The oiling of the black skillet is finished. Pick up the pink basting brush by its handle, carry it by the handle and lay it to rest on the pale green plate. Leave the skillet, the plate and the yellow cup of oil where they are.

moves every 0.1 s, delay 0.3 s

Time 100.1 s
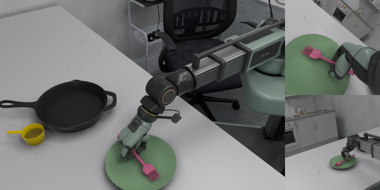C539 R492670384500600500418500442003t517534606i518558608m506545563r489543555e533619417

Rt500495501i499506500m500498507r500499505
Rt500498500m500498507r501499505
R500498501t500500499i499502501m500499507r501499506
R500491501t500496500i499505501m500500505r500499505
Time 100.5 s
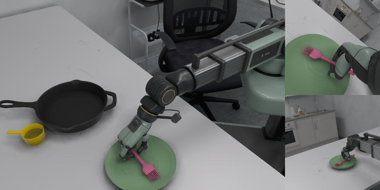C539 R492670384500600500418500442011t517528607i518564607m506544565r489542558e533619417

R500483501t500499500i500502500r500499505
R500473501t500496500i500504500m500501502
R500465502t499494500i499506500
R503457504t499492500i499509500
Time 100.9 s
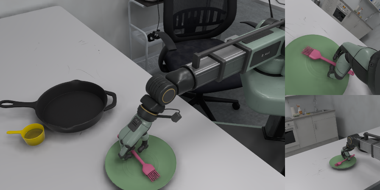C539 R492667384500600500418500442015t517526607i517568608m506543573r490541564e533617417

R507453507t498491503i498511503
R512453510t498491505i499509506
R515458512i499506506
R516465513t499496503
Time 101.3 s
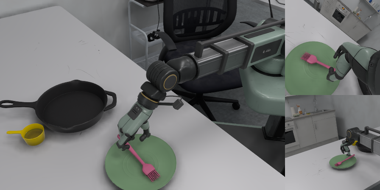C539 R493653385500600500418500442027t516518607i516577609m506544574r490540566e534605418

R515472512t500498503
R510483508
hold
hold
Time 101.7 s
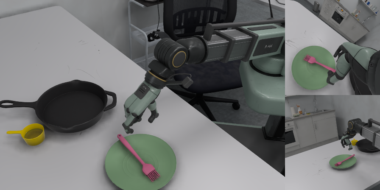C539 R499639389500600500418500442037t515511612i515583614m506544574r490540566e539594422

hold
hold
hold
hold
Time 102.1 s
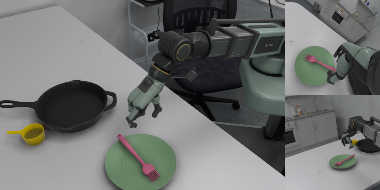C539 R500638389500600500418500442037t515511614i515583614m506544574r490540566e540592422

hold
hold
hold
hold
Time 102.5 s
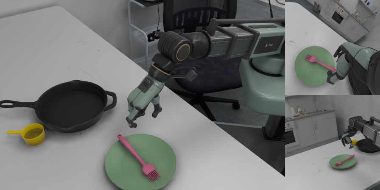C539 R500638389500600500418500442037t515511614i515583614m506544574r490540566e540592422

hold
hold
hold
hold
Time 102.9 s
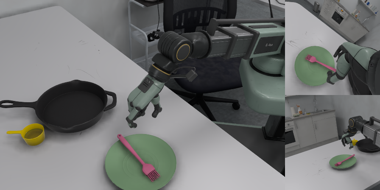C539 R500638389500600500418500442037t515511614i515583614m506544574r490540566e540592422

done
